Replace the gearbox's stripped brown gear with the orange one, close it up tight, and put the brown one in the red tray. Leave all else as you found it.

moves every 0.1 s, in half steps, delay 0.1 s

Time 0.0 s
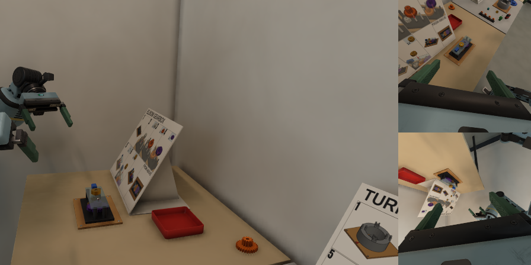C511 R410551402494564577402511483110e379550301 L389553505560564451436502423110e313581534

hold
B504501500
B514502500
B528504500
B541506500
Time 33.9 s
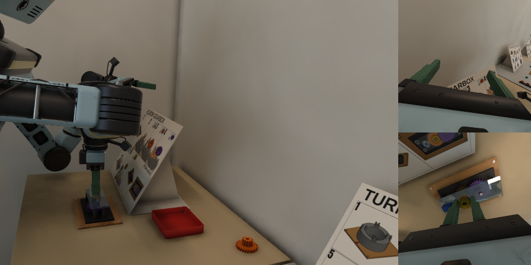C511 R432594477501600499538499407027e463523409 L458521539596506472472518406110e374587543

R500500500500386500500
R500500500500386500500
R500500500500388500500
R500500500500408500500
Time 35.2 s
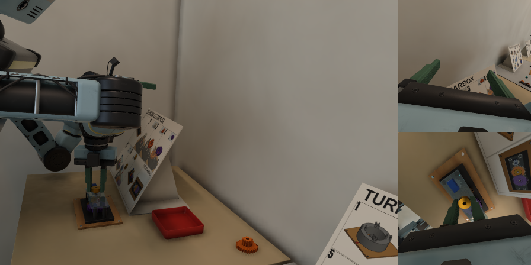C511 R432593477501600499600500510027e463520409 L458521539596506472472518406110e374587543

hold
R500484500
R504468496e502472496
R522464479500506498500e507468475
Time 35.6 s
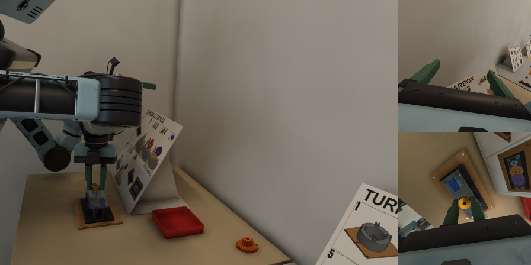C511 R432591477500600499600500510027e463519409 L458521539596506472472518406110e374587543

R540470461500512500500
R554482445500516500500
R565494436500518500500
R571502431500520500500
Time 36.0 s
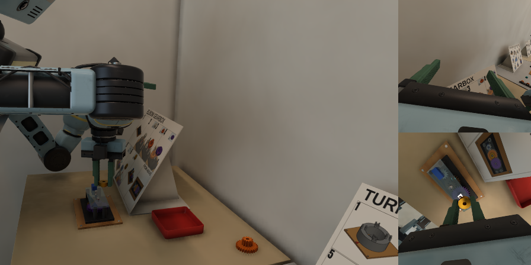C511 R442586468501600500600499500027e465514399 L458521539596506472472518406110e374587543

R572504429498520500500
R565520436498518500500
R554542447500516500500
R538560463500512500500e498526466
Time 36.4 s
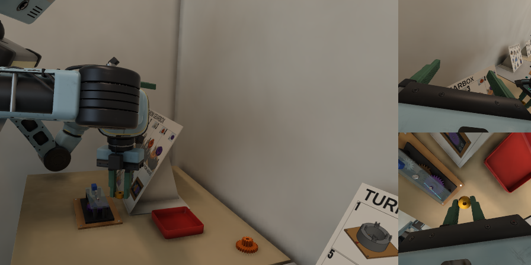C511 R458590453500600499599500485027e467516379 L458521539596506472472518406110e374587543

R524568479500506498500e498526486
R511568491500504498500
R504558498
R502544498
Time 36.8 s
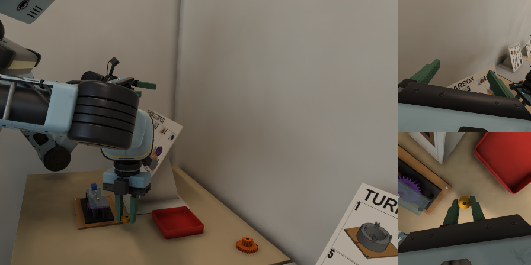C511 R461603450501600499598499481027e466521377 L458521539596506472472518406110e374587543

R500528500
R500512500
R498504500500500500512
hold
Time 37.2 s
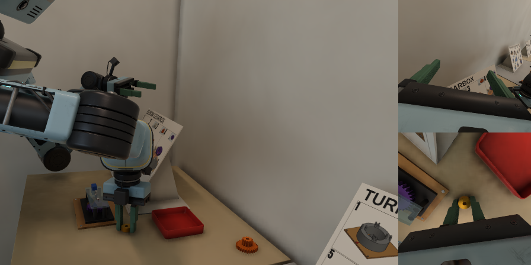C511 R461608450501600499598499481034e466525378 L458521539596506472472518406110e374587543

hold
hold
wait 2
R502484500
R502464500
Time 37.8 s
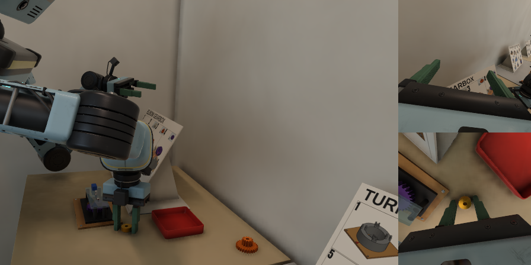C511 R461608450501600499598499481039e466525378 L458521539596506472472518406110e374587543

R500442500
R496426502500502500500
R486420516504510500500
R472424533510522499500
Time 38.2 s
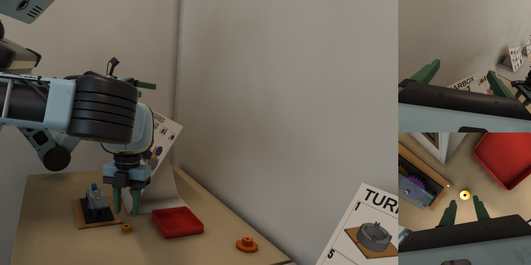C511 R460592451501600500598499478039e466517376 L458521539596506472472518406110e374587543

R454444552514536496500
R441466565515546494500e503484546
R436484574519550492500
R436494576519552488500
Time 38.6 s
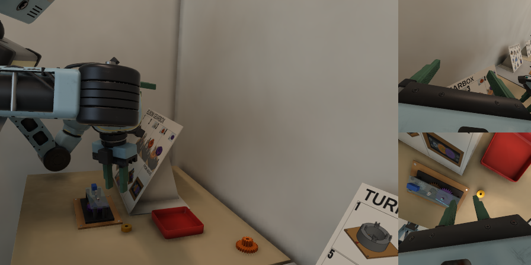C511 R450584462507599510588498453039e467514382 L458521539596506472472518406110e373587543

R436500574517554488500
R438498574517554486500
R441498567514550484500
R448500558513546486500
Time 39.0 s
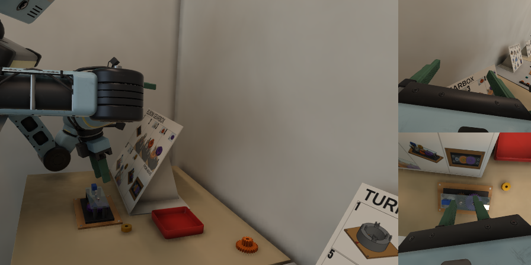C511 R436583478523596516563498423039e465515402 L458521539596506472472518406110e373587542

R459510545509536489500
R472520533505526491500
R486526518
R494524505502504498500
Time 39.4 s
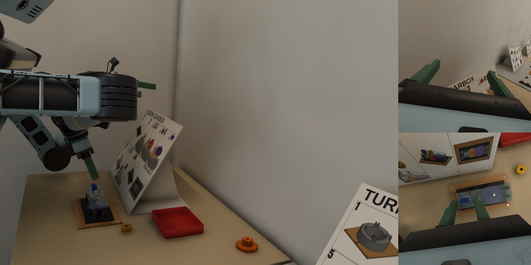C511 R428586487534593515543498410039e459518420 L458521539596506472472518406110e373587543

R500514498
hold
hold
hold
hold
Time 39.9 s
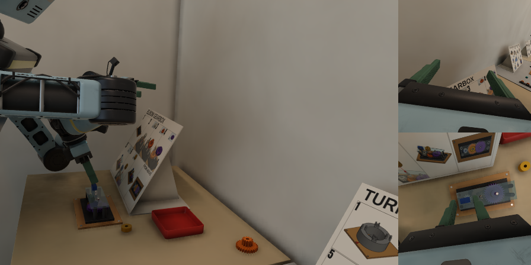C511 R428589487535592515542499409039e458520422 L458521539596506472472518406110e373587543

R502512502
R502524502500500502500
R502528502
R502524500498502500500
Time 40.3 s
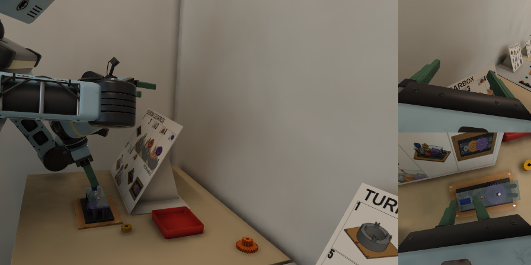C511 R428592487534593515542499409039e458522421 L458521539596506472472518406110e373587543

R500514500
R498504500500500500500
hold
R500500500500500500480
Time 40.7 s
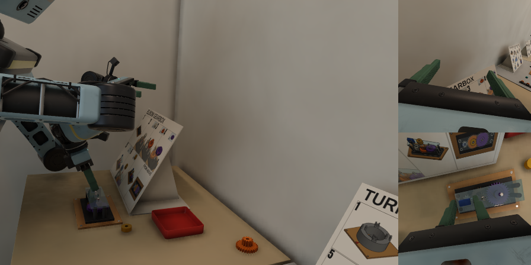C511 R428594487534593514542499409039e458524422 L458521539596506472472518406110e373587543

hold
hold
hold
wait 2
R500482500
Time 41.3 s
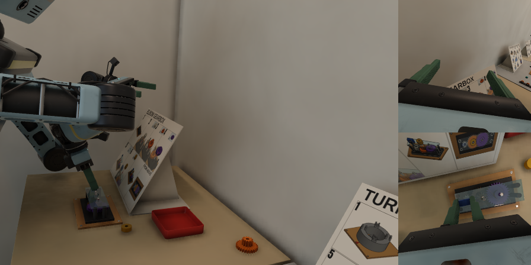C511 R428594487535593514542498409025e458524422 L458521539596506472472518406110e373587543

R502462498
R506452485
R514452466500500500500
R524468445
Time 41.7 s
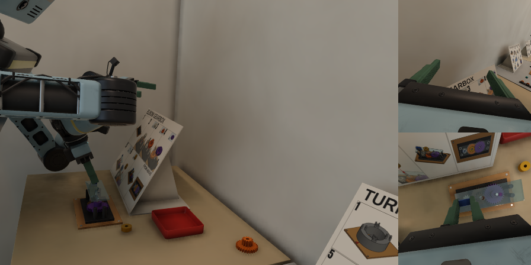C511 R429588486534593514542499409025e459520420 L458521539596506472472518406110e373587543

R534488426
R540498411
R541500403
R541500399
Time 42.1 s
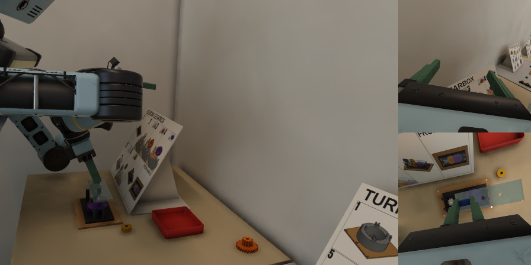C511 R436583471534593515542499409025e464516404 L458521539596506472472518406110e373587542

R543502400
R540516407
R535534419e493508404
R526556443e492522434
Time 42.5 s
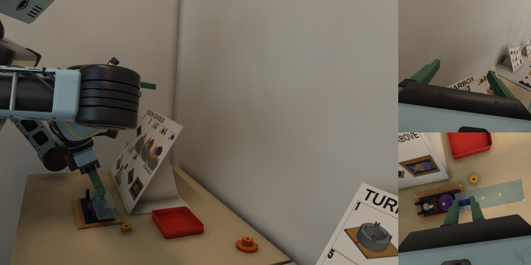C511 R444585450534593515542499409025e466515379 L458521539596506472472518406110e373587542

R514568466
R508570483500500498500
R503564494
R500548498
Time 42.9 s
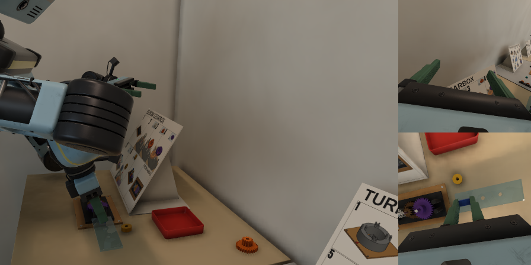C511 R448600441534593515542499409025e465524369 L458521539596506472472518406110e374587543

R500530500
R500514500
R500504500500500500513
hold
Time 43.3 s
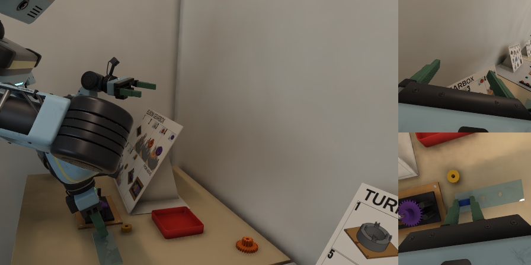C511 R448606441535593514542499409025e465527370 L458521539596506472472518406110e374587543

hold
hold
hold
hold
R500482500
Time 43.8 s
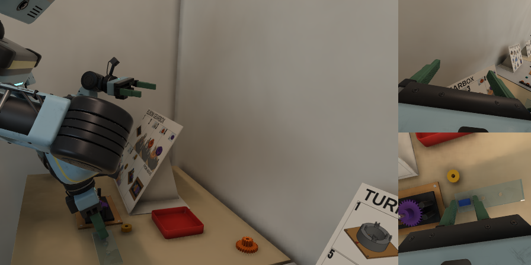C511 R448606441534593515542499409038e465527369 L458521539596506472472518406110e374587543

R500460500500498500495
R497434508500496500500
R490420521500490500500
R479428549500474500500e508442535
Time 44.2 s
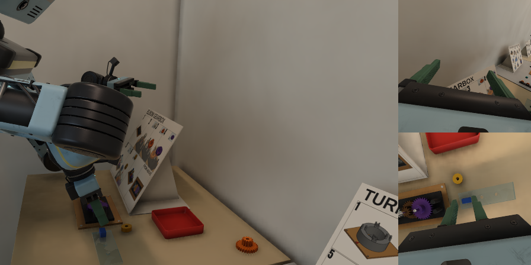C511 R448595442534593516544499410033e465522369 L458521539596506472472518406110e374587543

R471448576500460498500
R464470593502454498500
R462490593502452500500
R469506576502460500500
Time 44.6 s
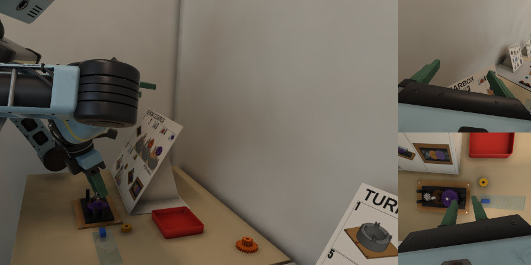C511 R440586461528592527572499430033e467513385 L458521539596506472472518406110e373587542

R476518555502470500500
R487524530502484500500
R495526511500494500500
hold
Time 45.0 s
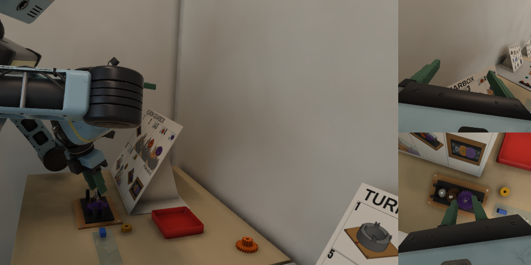C511 R437590469524592531581499441033e466515391 L458521539596506472472518406110e373587542

R500506500
hold
hold
hold
R500510498
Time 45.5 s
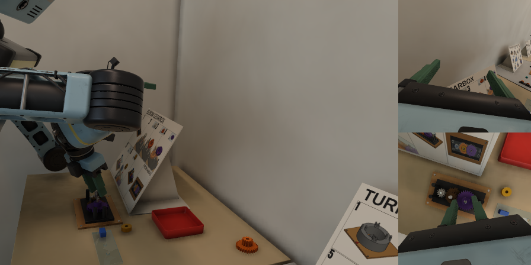C511 R437591469524592531581499441033e466517391 L458521539596506472472518406110e373587543

R500520500
R500526500
R500528500
R500526500
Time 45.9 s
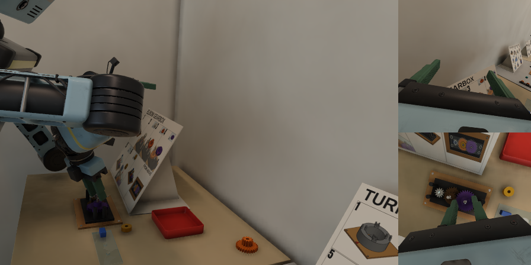C511 R437595469524592531581499441033e466519392 L458521539596506472472518406110e373587543

R500520500
R500510500
hold
hold
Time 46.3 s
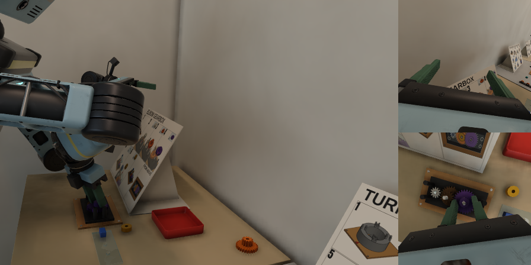C511 R437599468524592531581499441033e466522392 L458521539596506472472518406110e373587543

R498500500500502500482
hold
hold
hold
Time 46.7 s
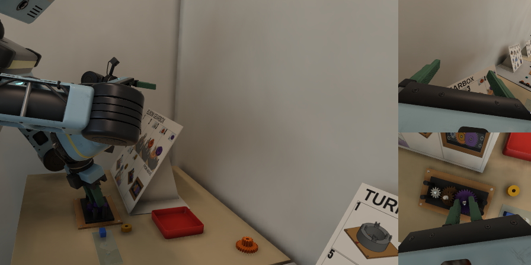C511 R437599469524592530580499440020e466523392 L458521539596506472472518406110e373587543

hold
R500500500500500500495
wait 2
R500482500
R500464500e502466500
R498446502500498500500e502456498
R495438509500496500500e500456502
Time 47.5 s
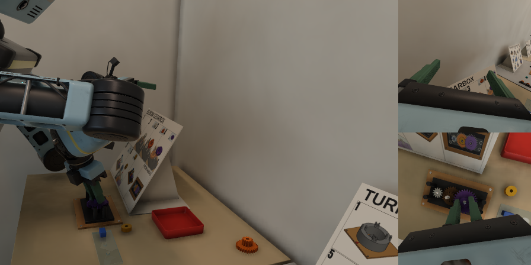C511 R437595468524592531580499440020e466519392 L458521539596506472472518406110e373587543

R479450529500490500500e497468527
R462470551500484500500e492482555
R450486572500478500500
R441496583500474500500
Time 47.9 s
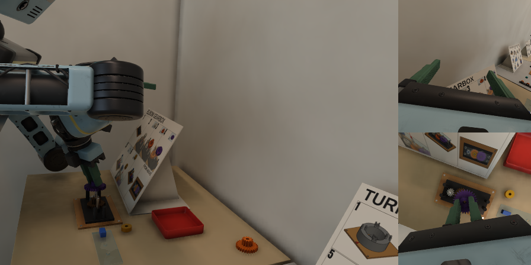C511 R431585476521592533585499448020e465512402 L458521539596506472472518406110e374587543

R436500588500470500500
R436502590502470500500
R438510588502472502500
R443524579500474502500
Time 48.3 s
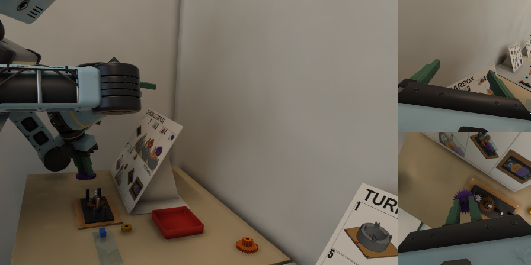C511 R419585493515592536594499465020e460514417 L458521539596506472472518406110e374587543

R458546557500480500500
R472566537502488500500
R486572518502494500500
R495566507
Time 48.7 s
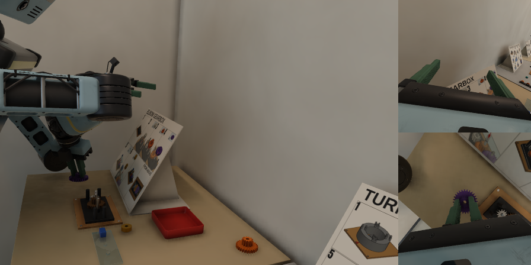C511 R409594506509592537598499479020e453521430 L458521539596506472472518406110e374587543

R500548502
R500530500
R500514498
R500504500500500500513
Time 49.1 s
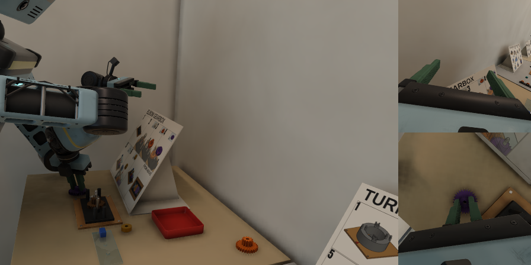C511 R408605507508592538598499481020e452527431 L458521539596506472472518406110e374587543

R500502500
hold
hold
hold
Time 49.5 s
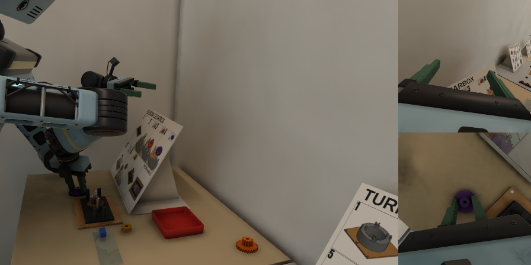C511 R408606507508592538598499481033e451528431 L458521539596506472472518406110e374587543

hold
R500482500
R502462500500500500504
R505438493
R510424485500502500500
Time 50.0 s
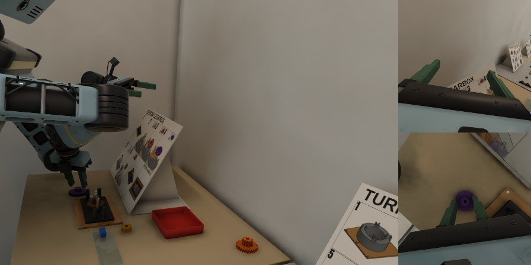C511 R409600507508592538598499481037e452525431 L458521539596506472472518406110e374587543

R528430463500506500500
R548448442500510500500
R562470426500512500500
R563488420500512500500
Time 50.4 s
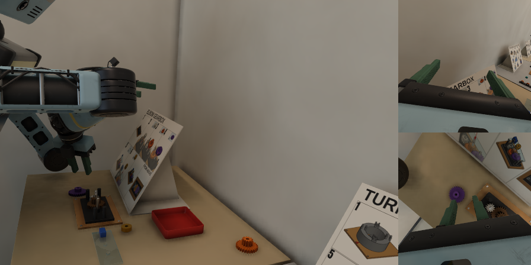C511 R416587498510592538597499475037e458516422 L458521539596506472472518406110e374587543

R562496422500512500500
R556502431502510500500
R548512444500508498500
R534522460500506500500e505502459
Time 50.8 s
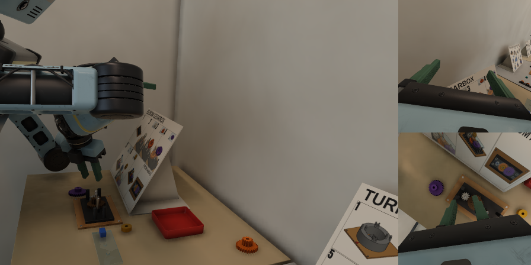C511 R430587480514592538594499467037e465514399 L458521539596506472472518406110e374587543

R518524478500504500500e503508477
R505524491
R500516498
hold
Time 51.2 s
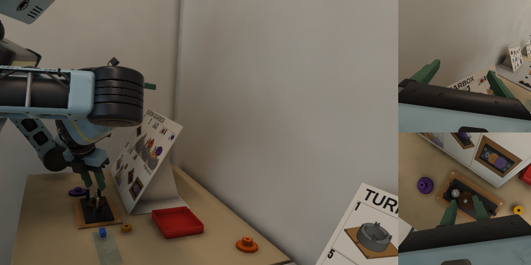C511 R432591478514592537594499465037e466515396 L458521539596506472472518406110e374587543

hold
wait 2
R500512502
R500524502
R500530500
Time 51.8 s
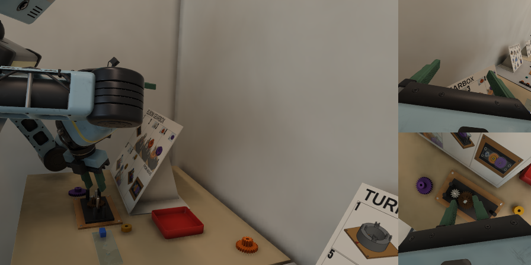C511 R433592478515592537594499465037e466516397 L458521539596506472472518406110e374587543

R500532500
R500530500
R500522500
R500512500
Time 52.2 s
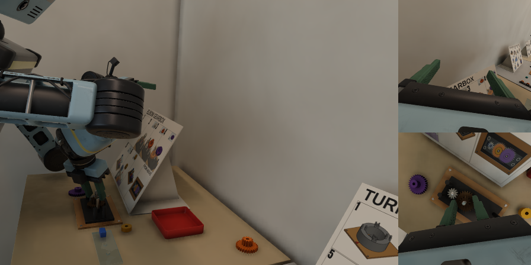C511 R433599478514592537594499465037e466522397 L458521539596506472472518406110e374587543

hold
hold
R500500500500500500483
hold
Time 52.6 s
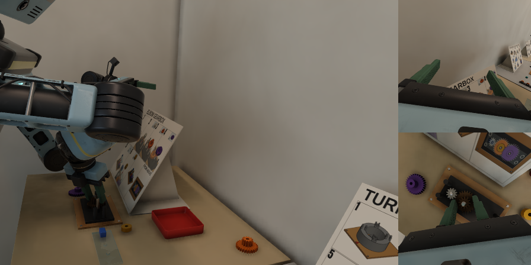C511 R433600478515592537594499465037e466522397 L458521539596506472472518406110e374587543

hold
hold
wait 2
R500482500
R500462500
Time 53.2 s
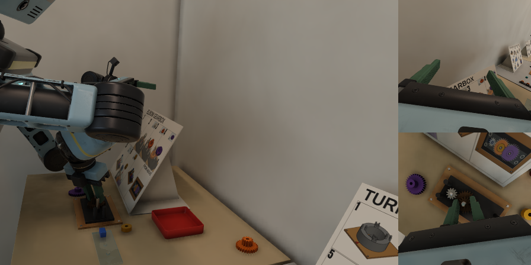C511 R433600478515592537594499465026e466522397 L458521539596506472472518406110e374587543

R500446500
R502438498
R513436490500504500500
R530446478500510500500
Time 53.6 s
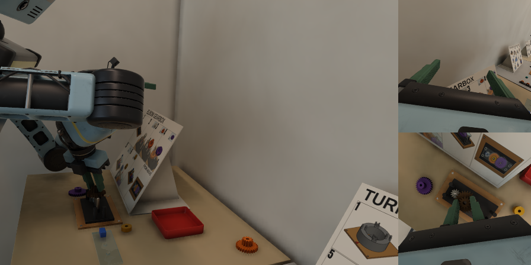C511 R433590478515592537594499465026e466515396 L458521539596506472472518406110e374587543

R548468464500514500500
R567488452500520500500e500480434
R584498444500526500500
R594500445500528498500
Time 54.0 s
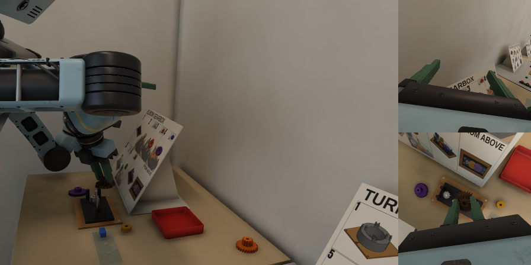C511 R443582471518592536590499456026e466509385 L458521539596506472472518406110e373587543

R601500454500530498500
R607498466500530500500
R610500479500530500500
R610502493500528500500
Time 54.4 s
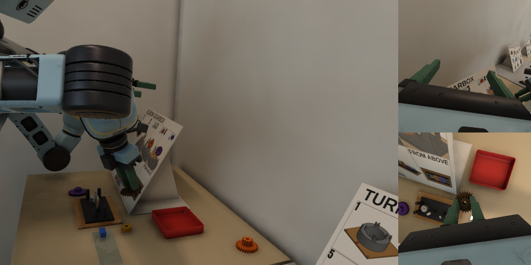C511 R464582461526592531578499437026e465509371 L458521539596506472472518406110e373587542

R607508502500528498500e504504514
R599518507500526498500e505508526
R575540507500518498500
R551558506500512500500
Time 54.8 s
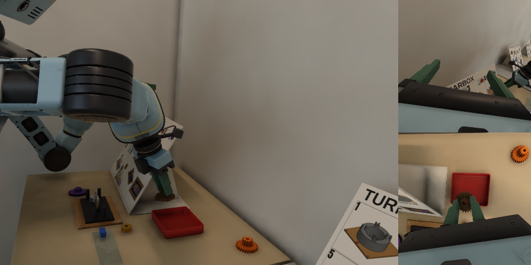C511 R487584460532592525563499423026e466510373 L458521539596506472472518406110e374587543

R523564503500506500500
R508546501
R500524500
hold
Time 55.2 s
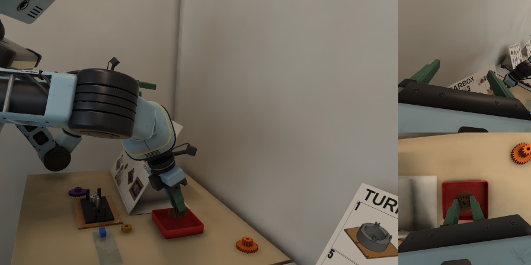C511 R494596461534591523559498419026e466518377 L458521539596506472472518406110e374587543

hold
R498502500
R500506500
R500510500
R500512500
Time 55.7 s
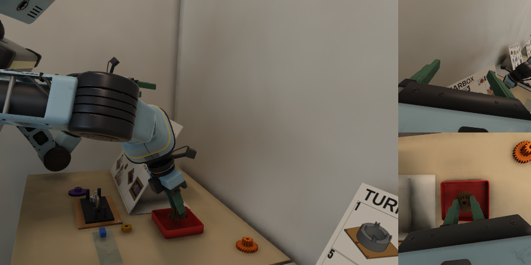C511 R494597461534591523559499419026e466518377 L458521539596506472472518406110e374587543

R500512500
R500510500
R500510500
R500512500
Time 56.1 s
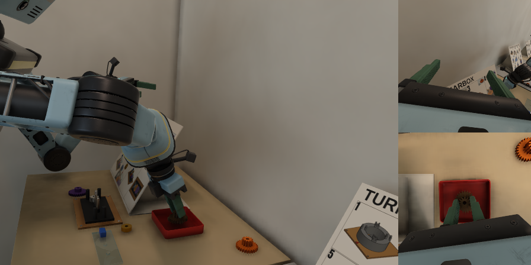C511 R494599461534591523559499419026e466519378 L458521539596506472472518406110e374587543

R500512500
R500512500
R500512500
R500512500
